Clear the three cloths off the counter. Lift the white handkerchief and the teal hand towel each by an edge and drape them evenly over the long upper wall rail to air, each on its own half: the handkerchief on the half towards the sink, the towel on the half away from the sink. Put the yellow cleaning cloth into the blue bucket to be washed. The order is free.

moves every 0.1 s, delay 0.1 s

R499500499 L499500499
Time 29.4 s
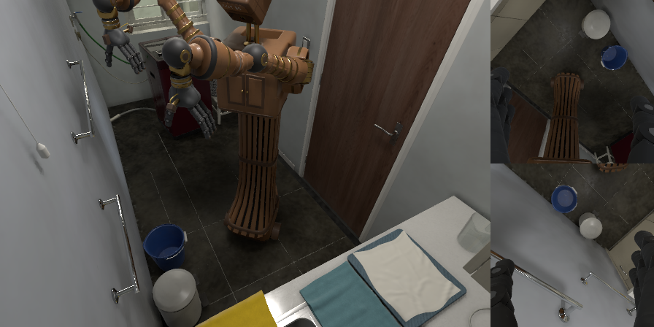C542 R377617528500600500595500468126t500425645i523574647m500574647r477574647e403563610 L454629437500600500405500532126t500576645i523426647m500426647r477426647e507599498

R500502500 L500501500e500504499
R501505501e500506500 L501505501e501502502
R501509502e500511500 L501510502e500508501
R501515501e500516500 L501515501e500516500
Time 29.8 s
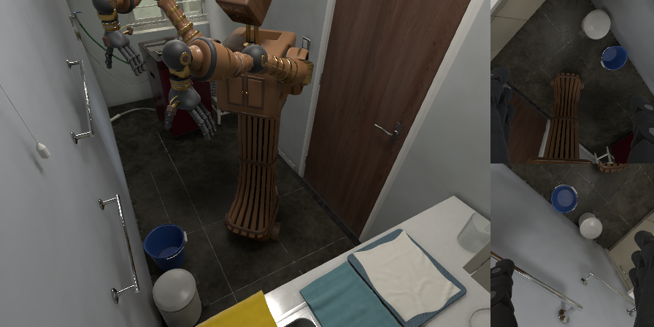C542 R377619528500600500595500468126t500425645i523574647m500574647r477574647e403564610 L454631437500600500405500532126t500576645i523426647m500426647r477426647e508599498

R500520500e500520500 L500520500e500517502
R499525500e498522500 L499525500e500519501
R500527500e497523501 L499527500e499523500
R500523500e499522500 L500524501e500523499
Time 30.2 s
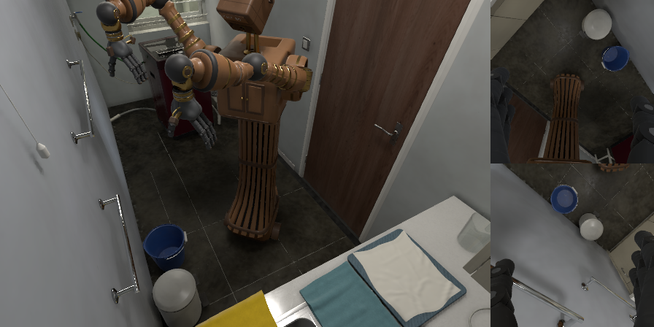C542 R377629528500600500595500468126t500425645i523574647m500574647r477574647e402572610 L454641437500600500405500532126t500576645i523426647m500426647r477426647e508607498

R500521500e500521500 L501521501e500522500
R501520501e500521500 L502520501e500521500
R501521501e500522500 L502522501e500522500
R501522501e500521500 L501522501e500522500
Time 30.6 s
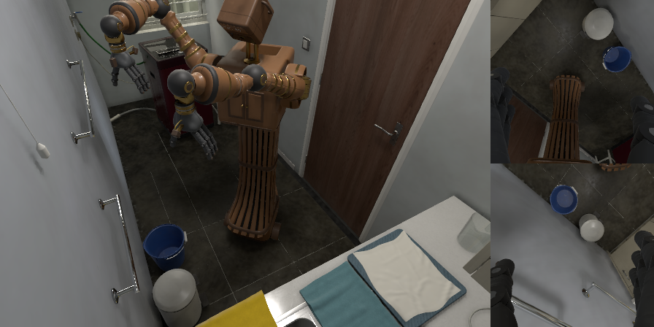C542 R377639528500600500595500468126t500425645i523574647m500574647r477574647e402583610 L454651436500600500405500532126t500576645i523426647m500426647r477426647e508617498

R500522501e500521500 L500521501e500521500
R500522500e500521500 L500522501e500522500
R500521500e500521500 L501521501e500522500
R500521501e500521500 L501521501e500522500
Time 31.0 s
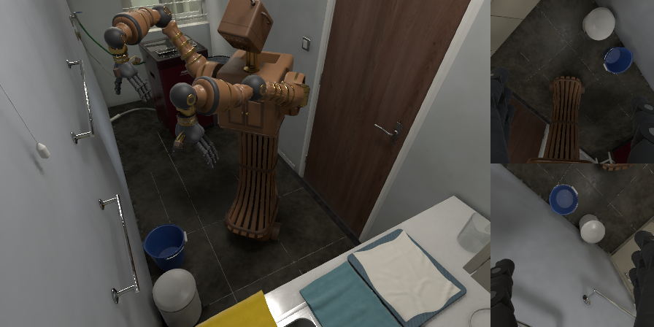C542 R377649527500600500595500468126t500425645i523574647m500574647r477574647e402593610 L454661436500600500405500532126t500576645i523426647m500426647r477426647e508627498

R501522502e499522501 L501522502e499522500
R501521502e499522502 L500522502e499522500
R501520504e500521501 L501520504e500521500
R501520501e501520499 L502519502e501521500
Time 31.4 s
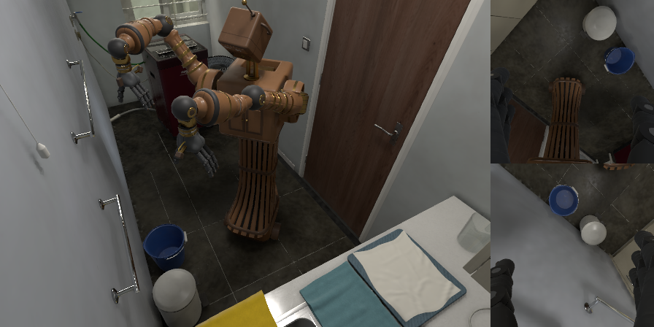C542 R376659528500600500595500468126t500425645i523574647m500574647r477574647e402603610 L453671437500600500405500533126t500576645i523426647m500426647r477426647e507637498

R501518498e502519497 L503518499e501520500
R501513498e502517498 L502514498e501520499
R500508499e501510499 L501509499e500513499
hold
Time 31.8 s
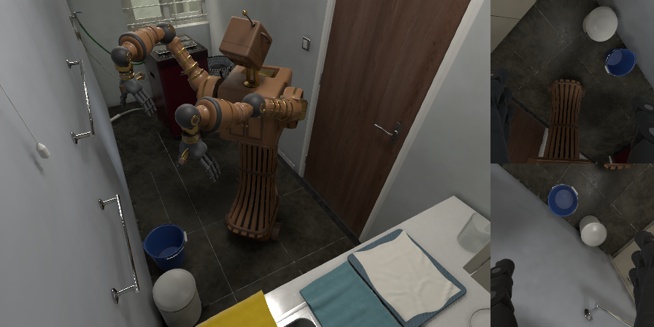C542 R377666528500600500595500468126t500425645i523574647m500574647r477574647e403612610 L454678437500600500405500532126t500576645i523426647m500426647r477426647e508647498

L499500501
hold
hold
hold
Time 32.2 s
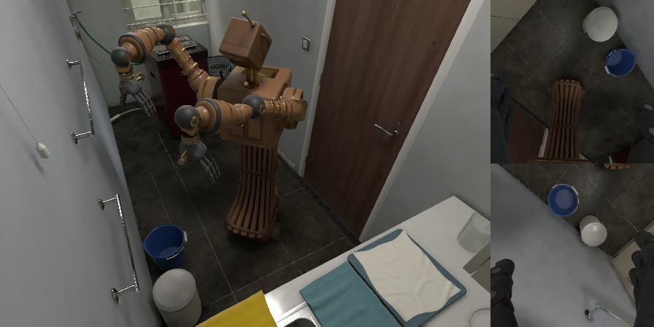C542 R376667528500600500595500468126t500425645i523574647m500574647r477574647e403612609 L454679436500600500405500532126t500576645i523426647m500426647r477426647e508648498

R501500501
Re500500501 L501498503i500495498r500495498e500499501
L500497503i500485492r500485492e499497499
L498499501i500483491r500483491e499498500
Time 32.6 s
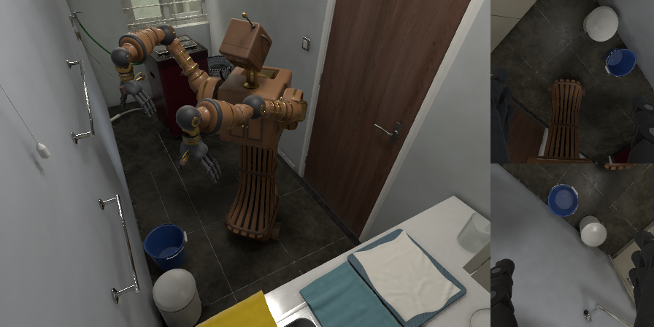C542 R377666528500600500595500468126t500425645i523574647m500574647r477574647e403613609 L455678437500600500405500532126t500576645i523424646m500426647r477424646e508648498

L497502500i500478486r500478486
Li500484489r500484489
R501500500 Li500489492r500489492
L502499501i500495496r500495496
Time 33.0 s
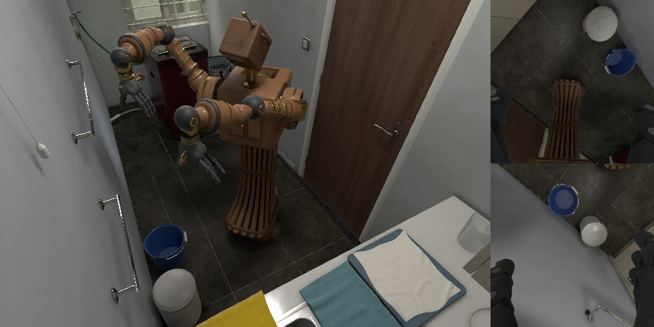C542 R376667528500600500595500468126t500425645i523574647m500574647r477574647e403613610 L453679437500600500405500533126t500576645i523401632m500426647r477401632e507648498

L503499501
hold
Ri500506498r500506498 L500500498
Ri500516492r500516492
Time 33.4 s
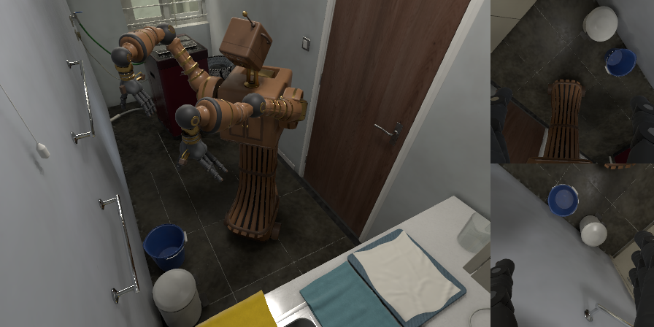C542 R377667528500600500595500468126t500425645i523574647m500574647r477574647e403612610 L454679437500600500405500532126t500576645i523397629m500426647r477397629e508647499

Ri500516491r500516491
Ri500522485r500522485
Ri500516489r500516489
Ri500512491r500512491 L500499501
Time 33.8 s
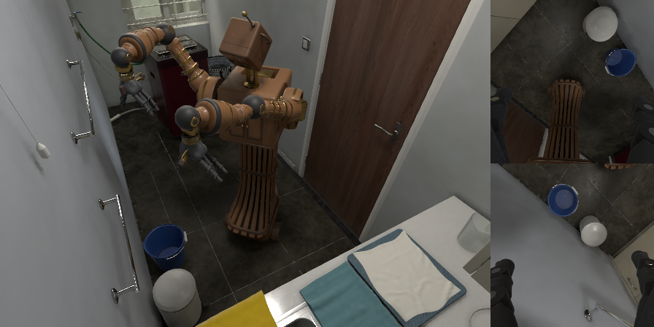C542 R377667528500600500595500468126t500424645i523595635m500574647r477595635e403612610 L454679437500600500405500532126t500576645i523397629m500426647r477397629e508648498

hold
hold
Ri500502498r500502498
Ri500502498r500502498 L501500500
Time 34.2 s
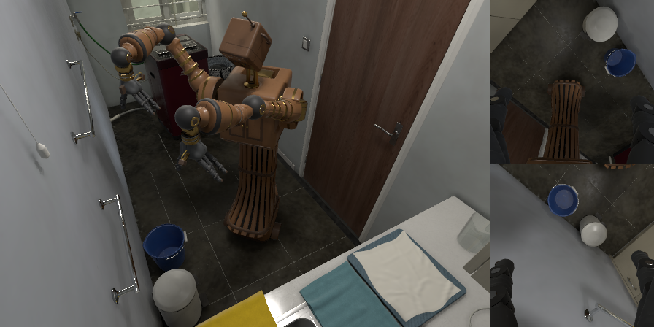C542 R377667528500600500595500468126t500424645i523600632m500574647r477600632e403612610 L454679436500600500405500532126t500576645i523397629m500426647r477397629e508648498

Ri500504496r500504496 L503501498501501501500
L505503494501503502500
L507505489501504503500
R501499500 L509506486501504504500
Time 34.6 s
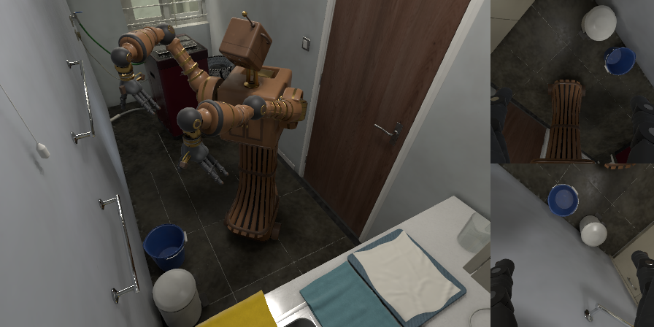C542 R377667528500600500595500468126t500424645i523600632m500574647r477600632e403613610 L455680435498600501406498535126t500576645i523397629m500426647r477397629e509648497

L511508483502506504500
L514510480502507505500
R500500499 L517514476502507506500
R500500500 L520515475501508507500e517504485
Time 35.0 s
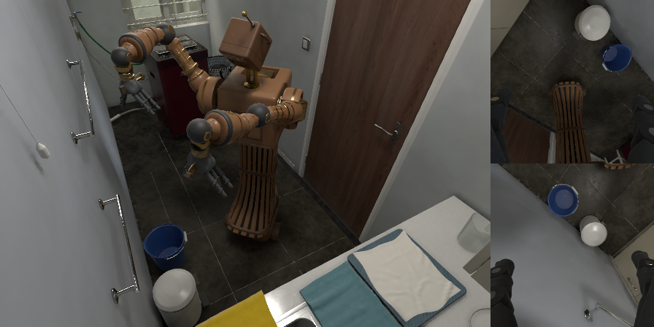C542 R377667528500600500595500468126t500424645i523600632m500574647r477600632e403612610 L460684426491600504410490543126t500576645i523397629m500426647r477397629e512654490

L524517474501510508500e519502485
R501499502 L528519472500510508500e521505483
L531522469499510508500e523509483
L535525468498511508500e525509483
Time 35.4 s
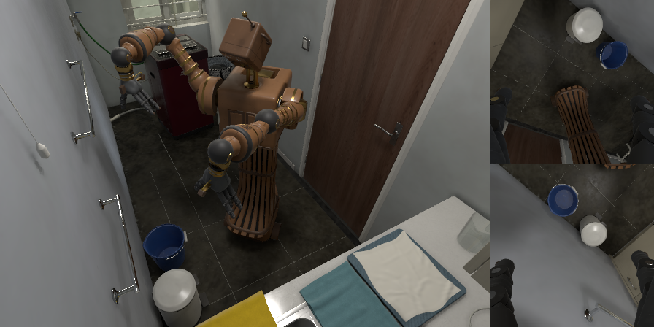C542 R377667528500600500595500468126t500424645i523600632m500574647r477600632e403613610 L471692414480598508420480556126t500576645i523397629m500426647r477397629e521656484

L540528467497511508500e528509483
L545530467497511508500
L551533467495511508500
R500500500 L555535468494511507500
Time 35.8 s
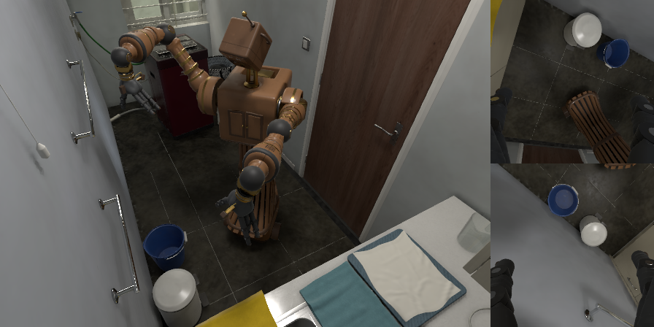C542 R377667528500600500595500468126t500424645i523600632m500574647r477600632e403612610 L490706399470595508434473570126t500576645i523397629m500426647r477397629e533663476

L558535471493512506500
L561537474492513505500
L565533475489513503500
R501500500 L569518470484513502500
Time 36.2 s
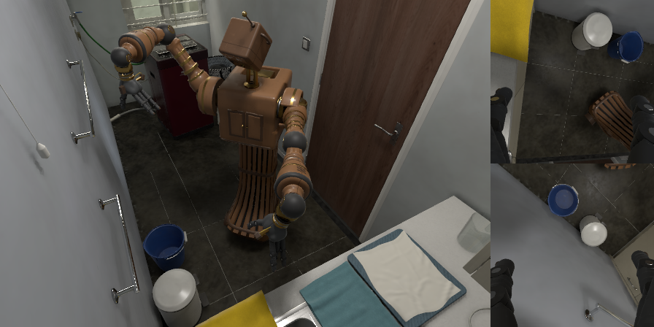C542 R376667528500600500595500468126t500424645i523600631m500574647r477600631e403613610 L516722386463593504451477584126t500576645i523397629m500426647r477397629e548673469

L573503468479513500500
R501498502 L573548511490513498500
Re500500500 L572561525494514496500
R499500499 L570541514486514495500
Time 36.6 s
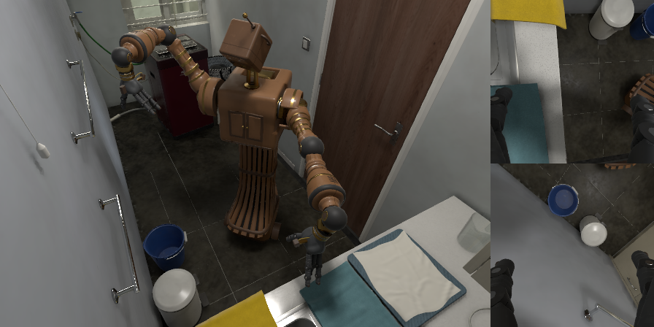C542 R377667528500600500595500468126t500424645i523600631m500574647r477600631e403613609 L550739383462593500472489595126t500576645i523397629m500426647r477397629e565679468

Re497496501 L569521511480513493500
L568522520481514491500
L566512523478514489500
R501501502e503505499 L564513529478514487500
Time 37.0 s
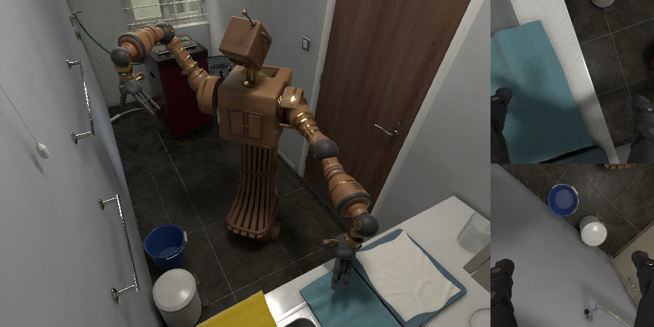C542 R377666528500600500595500468126t500424645i523600631m500574647r477600631e402611610 L581748384468595496499504600126t500576645i523397629m500426647r477397629e580682469

L558508530478515486500
Re508510497 L551504531478515485500
L545498532476515483500
Re510515496 L540497536476516482500
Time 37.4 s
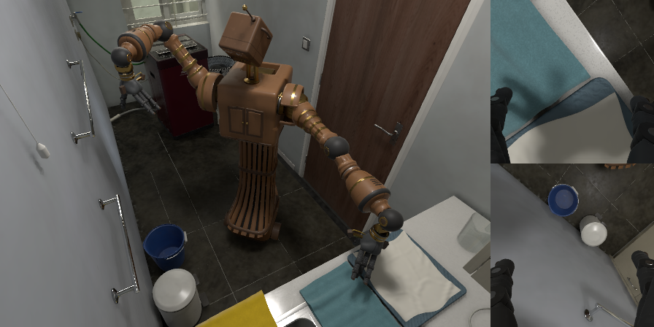C542 R377667527500600500595500468126t500424645i523600631m500574647r477600631e400609610 L609752391476597496531512595126t500576645i523397629m500426647r477397629e592682472

L533492537475516481500
Re513518496 L527492537475515480500
Re514519495 L521490536474514479500
Re513519495 L516492537474514478500
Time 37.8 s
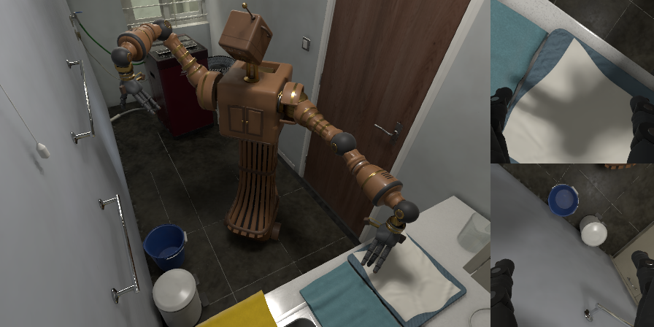C542 R377667528500600500595500468126t500424645i523600631m500574647r477600631e400608611 L627750398484599498560511579126t500576645i523397629m500426647r477397629e599680475

Re512513497 L511488536473514478500
Re509511497 L506490538472513479500
L502490537471512479500
Re501501499 L499491536470510478500
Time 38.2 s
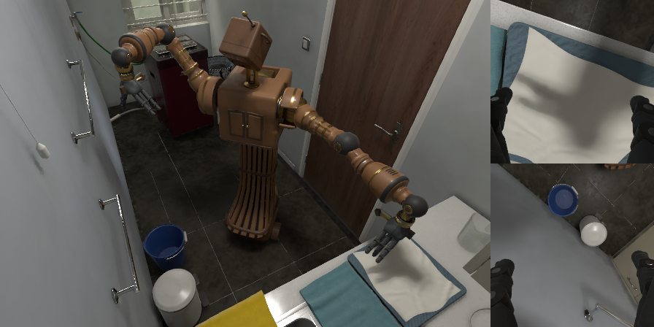C542 R377667528500600500595500468126t500424645i523600631m500574647r477600631e403612610 L638746403491600502579506561126t500576645i523397629m500426647r477397629e603681478

Re496495501 L495494535469509478500
Re494492502 L496493536469511477500
Re494493502 L491496535468507479500
Re495493502 L489496535468507479500
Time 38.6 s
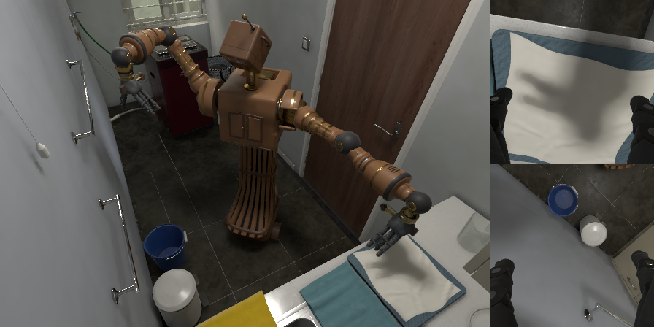C542 R377667528500600500595500468126t500424645i523600631m500574647r477600631e404614609 L641743405494600503586503551126t500576645i523397629m500426647r477397629e604680479

Re495493502 L490496535
Re495493502 L487499532466502481500
Re495493502
Re495493501 L485501531
Re495493501
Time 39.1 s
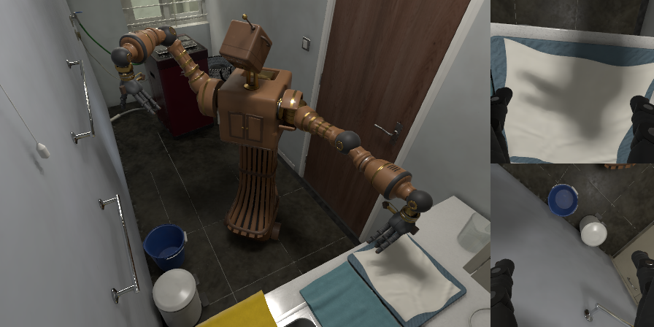C542 R377667528500600500595500468126t500424645i523600631m500574647r477600631e404614609 L643742406496600505589501545126t500576645i523397629m500426647r477397629e605680479

Re495493502
Re495493502
Re495493502
Re495493502
Re495493501
Rt500502500i500502498m500499500r500502498 L500500500500500500500t500498500m500502500
Rt500510500m500490500 Lt500490500m500510500
Rt500512500m500488500 Lt500488500m500512500
Rt500511499m500489499 Lt500489500m500511500
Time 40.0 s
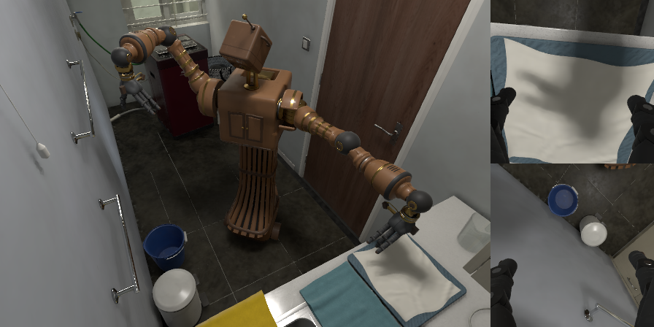C542 R377667528500600500595500468120t500430646i523600632m500568647r477600632e404614609 L643742406496600505589501545120t500570646i523397629m500433647r477397629e604680479

Rt500508499i500503497m500490499r500503497 Lt500492499m500511499
Rt500507500m500489500 Lt500493500m500511500
Rt500506500m500488500 Lt500494500m500511500
Rt500507500m500488500 Lt500493500m500512500
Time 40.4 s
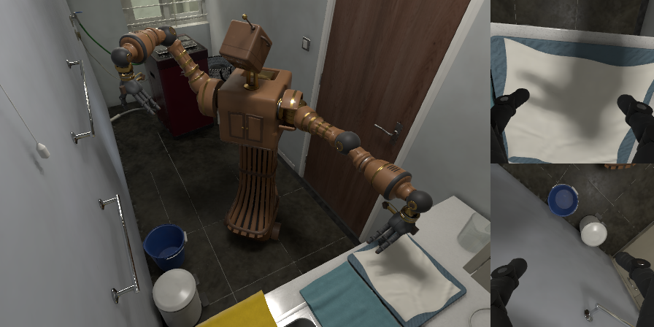C542 R377667528500600500595500468096t500440645i523599632m500554647r477599632e404614609 L643742406496600505589501545096t500560645i523397629m500446647r477397629e604680479

Rt500507500m500495500 Lt500493499m500512500
Rt500508500m500495500 Lt500492499m500510500
Rt500508500 Lt500492500m500505500
Rt500509500m500497500 Lt500491500m500503500
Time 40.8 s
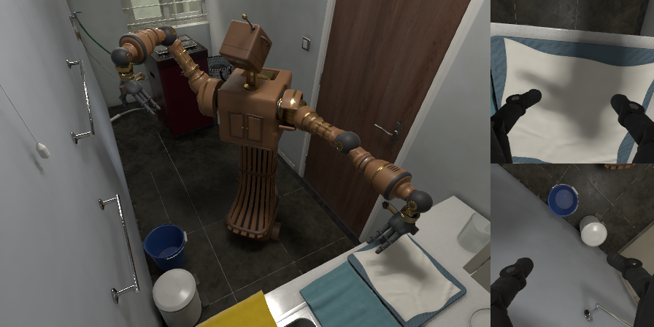C542 R377667528500600500595500468080t500448645i523599633m500545647r477599633e404614609 L643742406496600505589501545075t500552645i523397629m500459647r477397629e604680479

Rt500502500i500503497m500491500r500503497 Lt500491500
Rt500499500i500504497m500499500r500504497 Lt500501500m500504500
Rt500502500 Lt500495500i500502502m500515498r500502502
Rt500503499 Lt500497500i500500499m500499500r500500499
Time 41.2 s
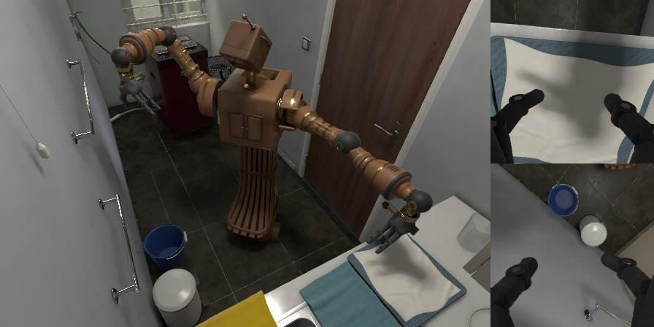C542 R377667528500600500595500468072t500451645i523600632m500540647r477600632e404614609 L643742406496600505589501545066t500546645i523397629m500462647r477397629e604680479

R501502500499500499500 L500497497499501498500m500496500
R505506497497500497500t500503500 L502492488497502494500t500497500
R509509492496501496500e497502502 L501488482495503491500i500496496r500496496e492529493
R521517482493503492500t500501500 L504495486496501493500t500498500i500496496r500496496
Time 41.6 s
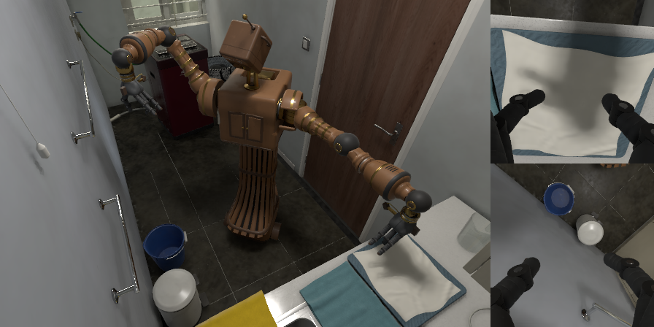C542 R379669527503600497595496468070t500455645i523602629m500543647r477602629e403615610 L643740402502600502590497543063t500542645i523401632m500462646r477401632e603682478

R537526472489504486500 L508506493496497497500e503518501
R546528469486506481500 L512512498495495499500
R549526470484508478500 L515514501495495499500
R549521473485510476500 L515514502494495499500
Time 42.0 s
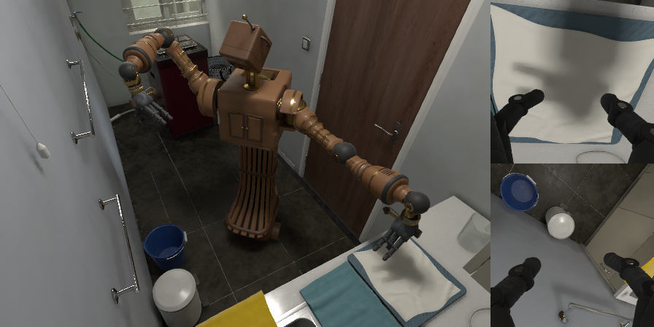C542 R396680514524595479588470463070t500456645i523602629m500543647r477602629e401616610 L647743399508600495588495547063t500541645i523401632m500461646r477401632e604694478

R547516475486511474500 L515514502493495499500i500496496r500496496
R544510477487513474500 L514514503493496498500
R540505479488514473500 L512511504494497498500
R534500482490515473500 L509509505494498498500i500496496r500496496
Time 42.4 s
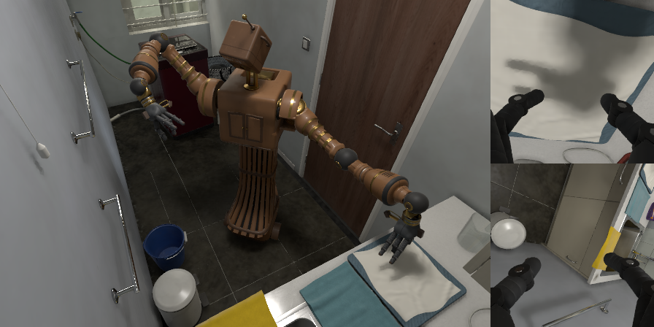C542 R416685502550574455562433459070t500456645i523602629m500543647r477602629e393623612 L653749400511598486585498553062t500541645i523401633m500461646r477401633e610707483

R527498484492517473500 L506507507494499499500
R520496486493518473500 L502506508495501499500
R514494487494518474500 L499505509496502499500i500496496r500496496
R507495488497518474500 L493506511497503499500
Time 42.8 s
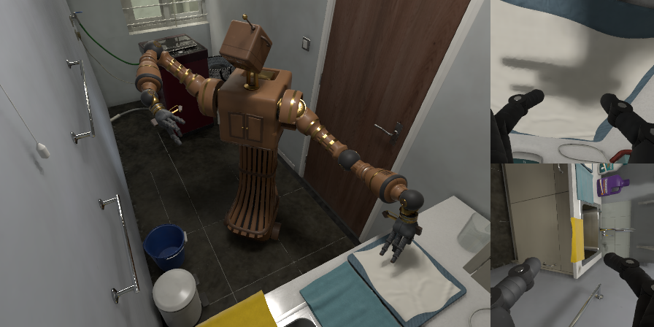C542 R428684495560544434518411457070t500456645i523602629m500543647r477602629e382635615 L656752403514597478584500554062t500541645i523402633m500461646r477402633e618716492

R502496488499518474500 L488506512498504499500
R495498489500519475500 L486505512499505500500i500496496r500496496
R490501491502519476500 L486505511500505501500
R490502494502514482500 L489503508500503501500
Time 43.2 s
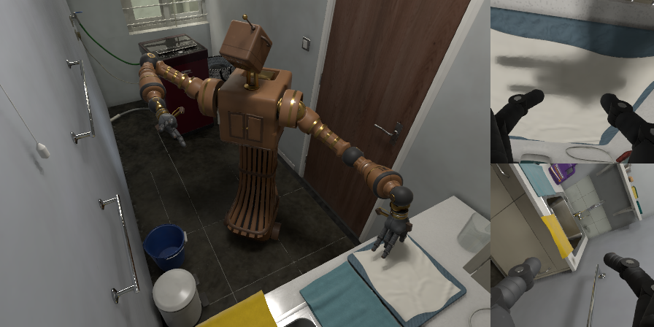C542 R427682489551522417471413459070t500456645i523602629m500543647r477602629e372651618 L650755408514596475588500548062t500541645i523402633m500461646r477402633e627721503

R493502496502508490500e493516500 L494501505e505499507
R496500496501505494500 L498501503501501500500i500496496r500494494
R496501497501504495500 L499500502
R495503498502504494500 L497503503500501501500r500496496
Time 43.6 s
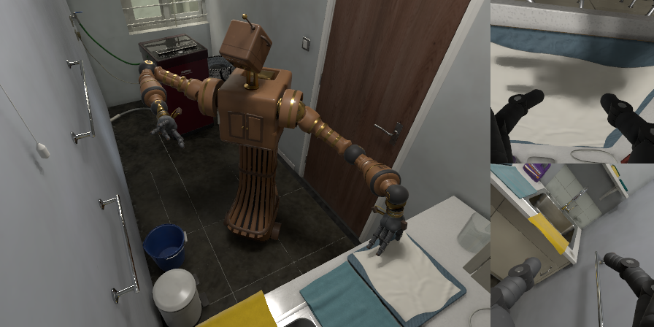C542 R424683487544516411452421462070t500456645i523602629m500543647r477602629e368661618 L648755410513596475589500546062t500541645i523402633m500461646r477402633e630720507

R494502499502504494500e496513501 L497500502r500496496
R495502500501504494500e494518500 L497500502500501500500i500496496
R495502499502505494500e495521502 L497501502r500496496
R491504498503506492500e494528500 L497500502500501500500
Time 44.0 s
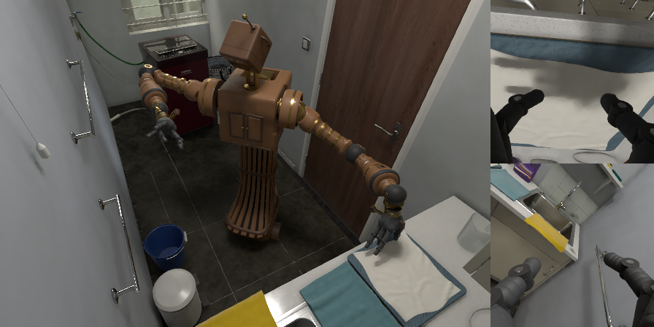C542 R422684486539515409443427463070t500456645i523602629m500543647r477602629e366667618 L646756411512596475590500545062t500541645i523402634m500461646r477402633e631721508

R484509495505510485500
R480513493506513480500 Li500496496
R483512493504510481500e495559494 Lr500496496
R489509493502506484500e499561491
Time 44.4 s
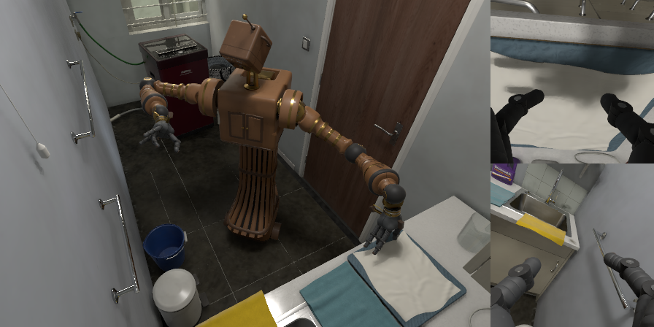C542 R414688484529513405422446469070t500456645i523602629m500543647r477602629e363685618 L645756411512596475590500544062t500541645i523403634m500461646r477402633e632720509

R495507494501504487500e505562487
R502504494499501491500 Li500496497
R506503493498499492500 Lr500496496
R511501492499496493500
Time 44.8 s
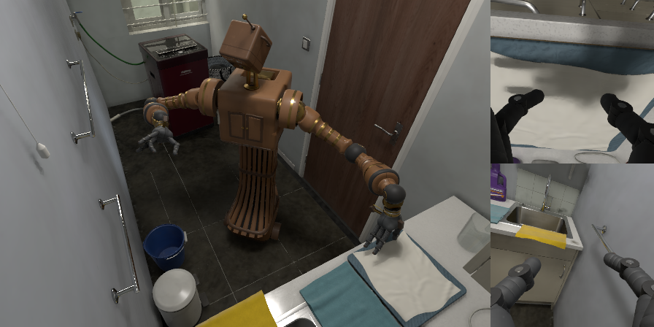C542 R413691481527508404412461472070t500456645i523602629m500543647r477602629e365713612 L646756411512596475590500544062t500541645i523402633m500461646r477402633e632720509

R517500492499493495500 L500500500i500496496
R520499491499492495500
R521499488501489495500 Li500496497r500496496
R522500484504485495500 Li500498498
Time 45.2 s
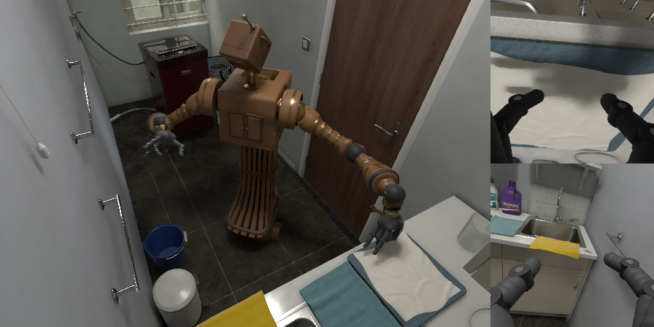C542 R421691477538504408413469462070t500456645i523602629m500543647r477602629e375739597 L645756411512596475590500544062t500541645i523401632m500461646r477402633e632720509

R519502477506482494500 Li500496496
R511504467508479492500 Li500498498
R505505461508477491500
R503504462507477491500 Lr500496496
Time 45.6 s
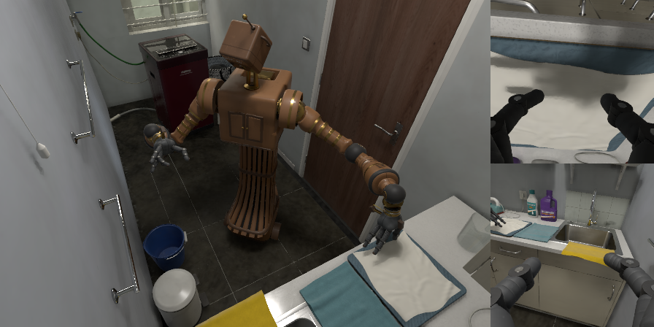C542 R428692465564507424426483436070t500456645i523602629m500543647r477603629e391753569 L646756411512596475590500544062t500541645i523397629m500461646r477403634e632720509

R504503466506478492500
R504500472505478493500
R504498480504481493500
R503498486503488495500 Lr500496497
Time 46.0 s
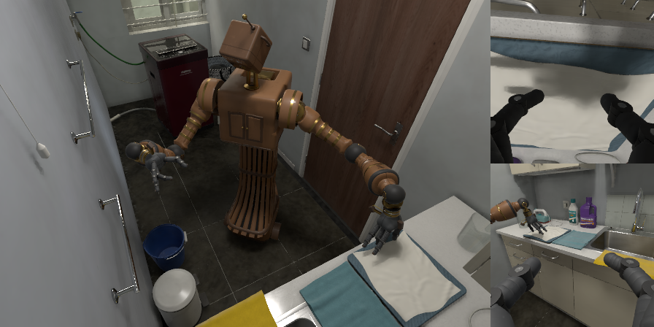C542 R430693452587502451451497413070t500456645i523603629m500543647r477603629e403747544 L645756411512596475590500544062t500541645i523397629m500461646r477403634e632720509

R501499492501494498500
R500499498
R499500501500500500500 Lr500496496
hold
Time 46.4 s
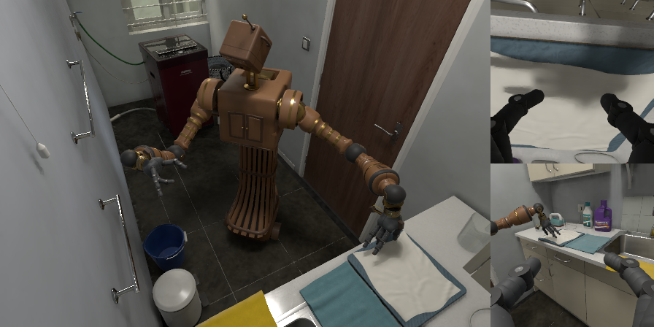C542 R431693449592500460460500408070t500456645i523602629m500543647r477603629e406742537 L646756411512596475590500544062t500541645i523397629m500461646r477401632e632720509

Lr500496497
L499500499r500498498
L499501499r500496496
L500509500r500498498
